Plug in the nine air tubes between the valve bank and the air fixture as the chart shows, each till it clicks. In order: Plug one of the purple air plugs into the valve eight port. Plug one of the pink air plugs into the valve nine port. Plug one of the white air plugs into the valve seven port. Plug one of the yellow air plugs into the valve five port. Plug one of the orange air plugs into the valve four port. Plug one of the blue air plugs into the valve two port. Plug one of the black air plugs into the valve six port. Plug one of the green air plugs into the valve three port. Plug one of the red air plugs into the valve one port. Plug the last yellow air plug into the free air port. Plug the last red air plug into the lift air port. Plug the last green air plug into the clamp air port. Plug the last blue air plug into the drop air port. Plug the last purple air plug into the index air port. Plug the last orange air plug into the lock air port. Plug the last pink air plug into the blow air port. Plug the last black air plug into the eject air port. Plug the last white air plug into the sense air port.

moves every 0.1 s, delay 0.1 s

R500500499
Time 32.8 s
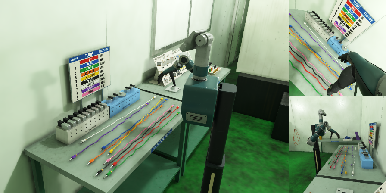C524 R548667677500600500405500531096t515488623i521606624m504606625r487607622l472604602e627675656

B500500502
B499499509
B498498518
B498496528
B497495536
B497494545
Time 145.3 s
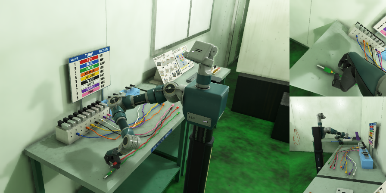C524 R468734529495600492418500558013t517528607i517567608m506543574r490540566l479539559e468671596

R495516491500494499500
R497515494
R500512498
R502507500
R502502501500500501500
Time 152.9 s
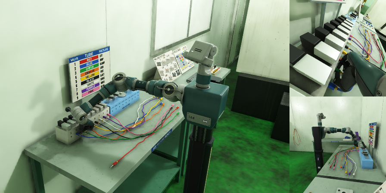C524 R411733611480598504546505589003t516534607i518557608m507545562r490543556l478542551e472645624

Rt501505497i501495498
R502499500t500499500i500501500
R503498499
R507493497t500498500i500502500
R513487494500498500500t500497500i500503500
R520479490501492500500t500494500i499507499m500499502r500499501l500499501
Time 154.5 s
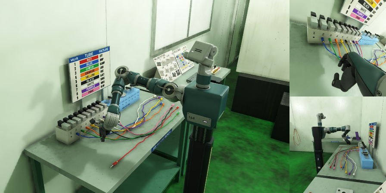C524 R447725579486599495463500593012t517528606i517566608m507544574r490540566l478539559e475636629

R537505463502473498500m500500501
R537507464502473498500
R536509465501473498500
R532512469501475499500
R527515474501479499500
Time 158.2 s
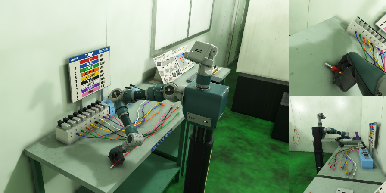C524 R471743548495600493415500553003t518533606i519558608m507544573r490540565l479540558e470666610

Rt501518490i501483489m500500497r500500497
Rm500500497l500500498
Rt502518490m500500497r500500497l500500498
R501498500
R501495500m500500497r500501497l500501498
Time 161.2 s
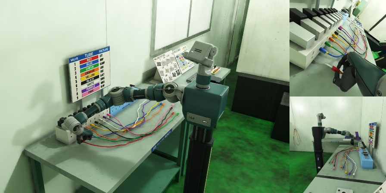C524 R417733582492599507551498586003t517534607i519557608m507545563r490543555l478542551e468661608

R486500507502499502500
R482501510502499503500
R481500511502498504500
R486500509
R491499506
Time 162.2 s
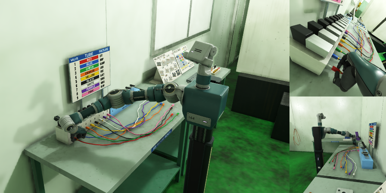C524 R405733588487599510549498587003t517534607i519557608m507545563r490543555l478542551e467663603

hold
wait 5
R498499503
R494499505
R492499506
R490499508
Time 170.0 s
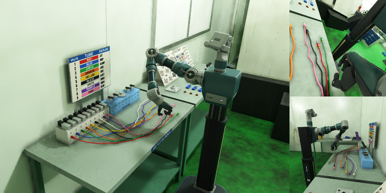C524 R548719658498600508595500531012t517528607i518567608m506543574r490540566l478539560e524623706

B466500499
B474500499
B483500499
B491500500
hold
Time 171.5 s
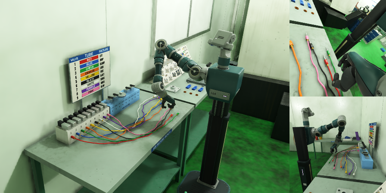C524 R555720686496600509598502520012t517528607i518567608m506543574r490540566l478539560e541610725

R491508560500513504500
R491510559500513504500e521491512
R492512559501514503500e517499514
R492513559501514503500e514505514
R492513558501513503500e511509514
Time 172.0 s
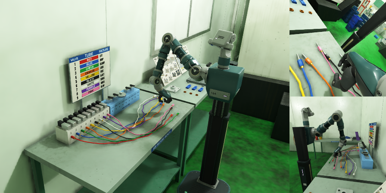C524 R551724717493599510600507496012t517528607i518567608m506543574r490540566l478539560e554600731

R493512558500513503500e511512516
R493511558500513503500e511516517
R493511557501513503500e510519517
R494509552501512503500
R494507545501510503500
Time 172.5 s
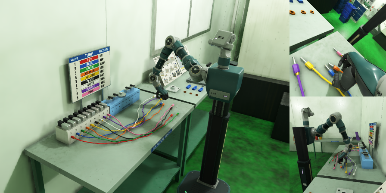C524 R547731748491599512595512472012t517528607i518567608m506543574r490540566l478539560e561607739

R496505533501508502500
R497503521501505501500
R499501510501503501500
hold
R500499499500500500500
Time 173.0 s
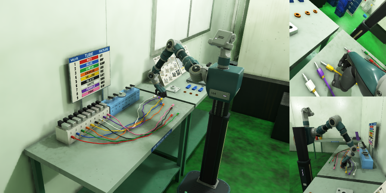C524 R545734764489598514590515460012t517528607i518567608m506543574r490540566l478539560e564613743

hold
hold
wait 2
R501499498
R500499497
hold
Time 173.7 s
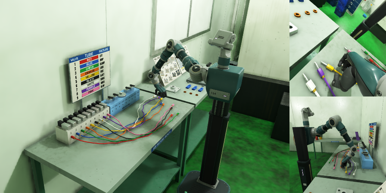C524 R545734764490598514591515460012t517528607i518567608m506543574r490540566l478539560e564613743

R500499498
hold
hold
R503504502500501498500
R506509506499502497500
R506515507498502496500
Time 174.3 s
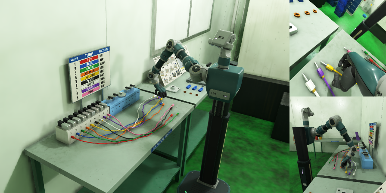C524 R545734765491599514590514460012t517528607i518567608m506543574r490540566l478539560e564614744

R506517506498502496500
R504515503
R502511500
R501506499
hold
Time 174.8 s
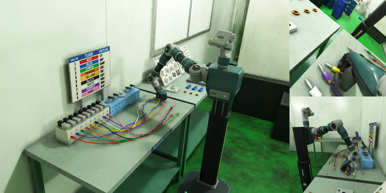C524 R547742768496599512590509457012t517528607i518567608m506543574r490540566l478539560e561623745

hold
hold
Rt500505500i500495500
hold
Ri500495500
Ri501495500
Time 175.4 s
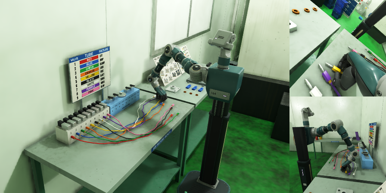C524 R547742768496599512590509457006t517532607i518563608m506543574r490540566l478539560e561623745

Rt500501500i501495500
Rt500502500i501495500
Rt500499499i500499499
Rt500502498i500497498m500500499r500500499l501501499
Rt501503497m500500498r500500498l501501498
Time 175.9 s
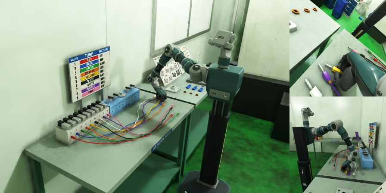C524 R547742768496599512590509457004t517532607i519558608m506543574r490540566l478539560e561623745

Rt501505498i501496498m500500497r500500497
Ri501495498l500500498
Rt500505498i501494498m500500498r500501498l500500498
R501497498t500506497i501493497m500500498r500501498
R501493498t500507497i501493497
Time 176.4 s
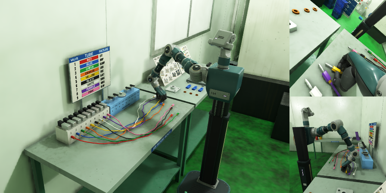C524 R547742768496599512590509457003t518533607i519558608m506543570r490541563l479540556e561623745

R498486496500499500500t500508496i501492496m500501498r500500498l500500499
R494478490501495500500e501485496
R488471481501490500500t501510495i502491495l500501499
R480467471501484500500
R473471462500480500500t501511494i502489494m500500499r500501499l500501499
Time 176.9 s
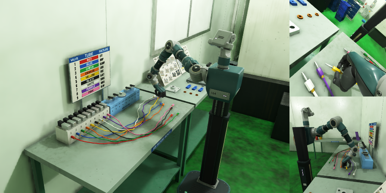C524 R544732763494599512594509466003t518533607i519558608m506544568r490541561l478540555e562615743

R468481455500478500500e484487484
R465491450501478500500t501512494i502488494m500500498r500501499e480497485
R464496449501478500500t501513493i502488493l501500499e477504485
R465497449501479499500e475509485
R465497449500479500500t501514492i503487492m500500499r500500499e476511486
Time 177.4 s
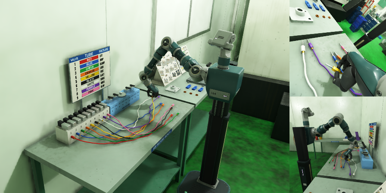C524 R526725739491599509599509506003t518533607i518557608m506544566r490542559l479541554e553608734

R465497449500478500500e476515487
R465497450501478500500t501516491i503486491m500500499r499500498l500500499e475521487
R465498450501479500500
R465498450500479500500
R465498450500479500500t502517490i503484490m500500499r500501499l500501499
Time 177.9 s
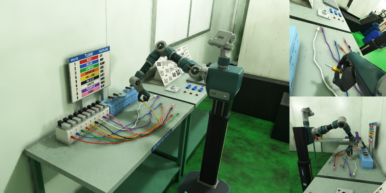C524 R506724714489599506590508543003t518533607i519557608m506544565r490542558l479541553e541616728

R465497451501479501500
R466497451501478501500t502518489i503483489m500501499r500501499
R466498451500478500500
R468503457500480500500
R472512469501482500500
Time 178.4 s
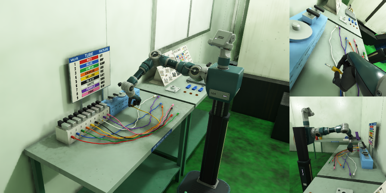C524 R486724688488599501566507574003t518533607i519557608m506545564r490543557l478542552e529632719

R479518483501486501500
R487519496500491501500
R494514503500495501500
R499506504500498501500
R501501501
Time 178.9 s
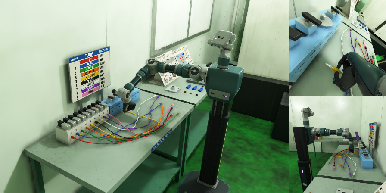C524 R478732682488599500552507585003t518533607i519557608m506545564r490543557l478542552e524645712

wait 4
R502499501
hold
hold
R502499501
hold
R501500501
R494500504
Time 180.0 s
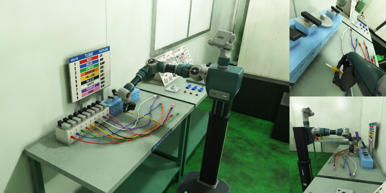C524 R478732683487599499552507585003t518533607i519557608m506545564r490543557l478542552e524645712

R486501508500499501500
R481501510501499502500
R480502511501499502500
R485500509
R490499507
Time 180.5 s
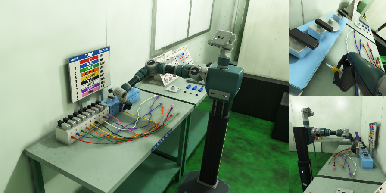C524 R469733687486599500550507586003t518533607i519557608m506545564r490543557l478542552e523647710

R494499505
R496499504
R498499502
R500499501
hold
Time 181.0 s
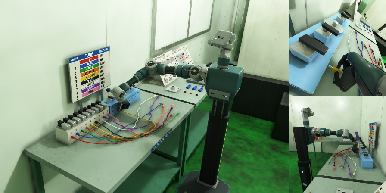C524 R466733689486599500550507586003t518533607i519557608m506545564r490543557l478542552e523649709

hold
R497499503
R493498505
R491498506
R491499507
R491499507
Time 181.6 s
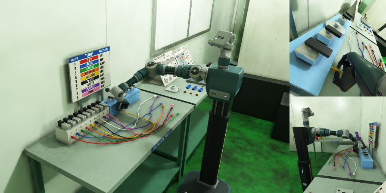C524 R464733690486599500550507586003t518533607i519557608m506545564r490543557l478542552e522650708

R489498508
R489499508
R491499506
hold
hold
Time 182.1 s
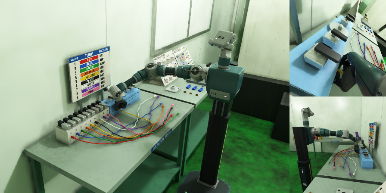C524 R460733692486599500550507586003t515534607i519557609m506545564r490543557l478542552e522652706

R498499502
R501499501
R503499500
R504499499
R504499499
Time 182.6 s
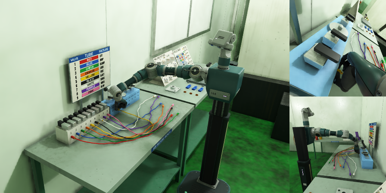C524 R460733692485599500550507586003t515534607i519557609m506545564r490543557l478542552e522651707

hold
hold
Rt502510495i501491495m500500499
Rt499500500i500499500m500500499
Rt500499500i500501500m500500501
R503498499t500498500i500502500m500500501
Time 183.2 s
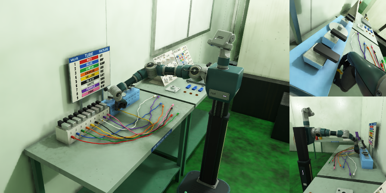C524 R461733692485599500550507586003t516533607i519557609m506545563r490543557l478542552e522651708

R507493497t500497500i500503500
R511487495500501500500t500497500i500503500
R519480491500506500500t500494500i499508499m500499504r500499502l500499501
R527477487500512499500t501497499i499506499m500499506r500500504l501498505
R539479488500518499500t501499499m500500506r500499504l500499503
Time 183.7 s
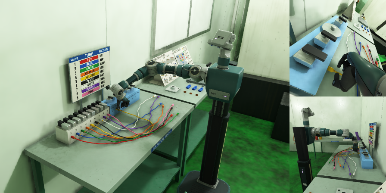C524 R466727689485599501555507583012t516527607i518564608m506544566r490542558l478541552e523647710

R549486492499522499500m500500505l501498503
R555494499499524498500m500499504r500500502l501498503
R557500502499524498500m500499503r500500502e511477517
R557503503499524498500r500500502l500500502
R557503503499524498500r500500502
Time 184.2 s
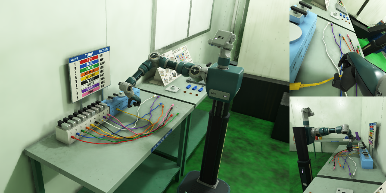C524 R492723686488599506583507556012t517528606i518566608m506543574r490542563l479538558e527635717

R557504504499523497500r500500502l500501501
R557504504499523497500l500500501
R557503504499524498500r500499501
R557503504499524498500r500499501
R557504504499524498500
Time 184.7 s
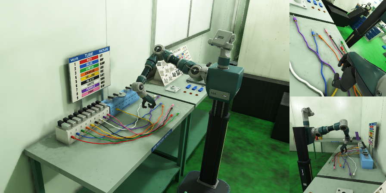C524 R522724688494599509598504517012t517528606i518566608m506543574r490541565l478539559e535622724

R556504504499523498500r500499501
R556505504498523498500
R554508504498523498500e516487509
R547512504499521499500e511494507
R539515503500518499500
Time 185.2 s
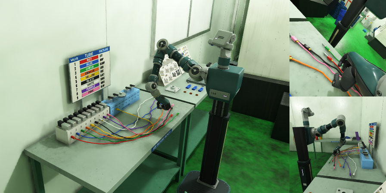C524 R550727689501600509597501476012t517528606i518566608m506543574r490540566l478539559e544612729

R528514502500513499500
R519511500499509499500
R510505500
hold
hold
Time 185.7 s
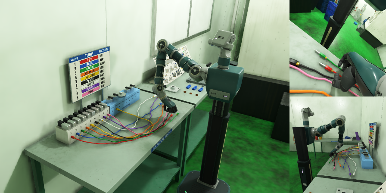C524 R561732690503600508592500460012t517528606i518566608m506543574r490540566l478539559e544612729

hold
hold
hold
R500501499
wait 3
R504505502500501500500
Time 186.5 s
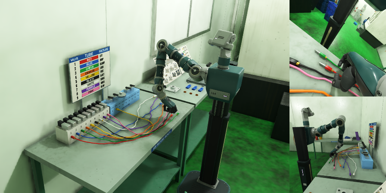C524 R561732690503600508592500460012t517528606i518566608m506543574r490540566l478539559e544612729

R507511506501502500500
R508516508501502500500
R507518508500502500500
R505517505
R502513501
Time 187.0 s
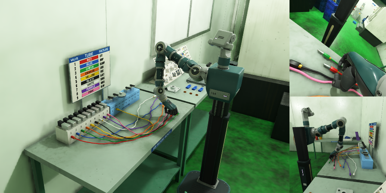C524 R564739693504600508590500457012t517528606i518566608m506543574r490540566l478539559e542616729

R501507499
hold
hold
hold
hold
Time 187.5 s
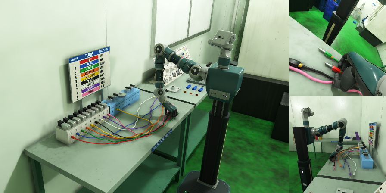C524 R564742693504600508590500457012t517528606i518566608m506543574r490540566l478539559e540619728

Rt501503500i500497500
Rt500505500i500495500
Ri500495500
Rt500503500i500495500
Ri500495500
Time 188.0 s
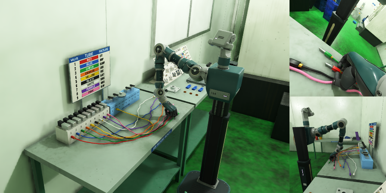C524 R564742693504600508590500457006t517532606i518561608m506543574r490540566l478539559e540619728

Rt500502500i500495500
Rt500501500i500499500
Rt501506497i502493496m500500499r500500499l501501499
Rt502513493i503487492m500500497r500500497l501501498
Rt502518490i504482489l501500497
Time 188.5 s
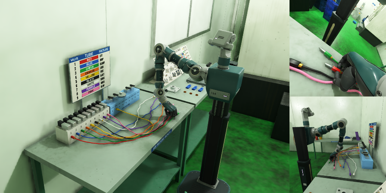C524 R564742693504600508590500457003t518533606i519558608m506543573r490540566l479539559e540619728

Ri502482489m500500497r500500497l501500497
Rm500500497r500500497
Rt502518489m500500497r500500497l500500498
Rt502519488i503482488m500500497r500500497l500500498
hold
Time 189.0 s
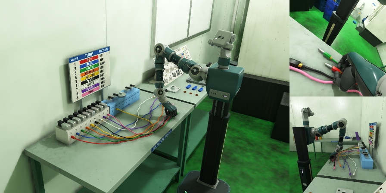C524 R564742693504600508590500457002t518534607i519557609m506543568r490540561l479539555e540619728

R501496499m500500497r500501497l500501498
R500491499
R494483499500496501500m500500497l500501498
R487476498500490501500m500501498r500501498e512485505
R476471497500483502500e512485504
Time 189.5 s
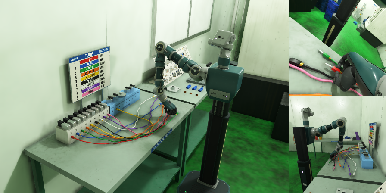C524 R562737693503600508592500461002t518534607i519557609m506544564r490541558l479540552e542615728

R466469496500478502500e508489502
R456476496500474502500m500501499r499502499l500501499e498499498
R448485495500472503500e490510495
R444493495500472503500
R443496495501472503500
